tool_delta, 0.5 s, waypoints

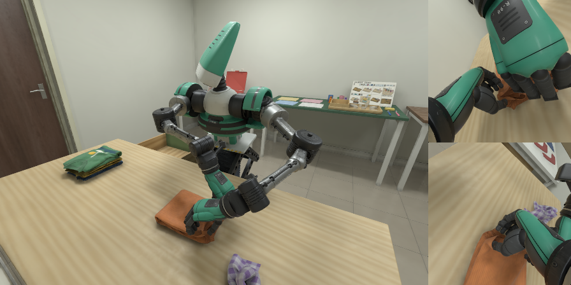R 22 458 547, -14 98 12, 78 19 -59, 28, tips 15 26 125, 21 69 125, 4 68 126, -13 69 122, -28 70 110. L -34 460 447, -18 98 8, 91 20 -36, 29, tips 15 -25 124, 21 -68 125, 4 -69 125, -13 -69 122, -27 -71 109. Base. Camera 1286, 0 38 92, 100 1 0

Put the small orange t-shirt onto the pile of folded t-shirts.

R503510473494500504502t500499500i500501500m500501500r500501500l500501500 L497511473494500500502t500501500i500499500m500499500r500499500l500499500 B500500500
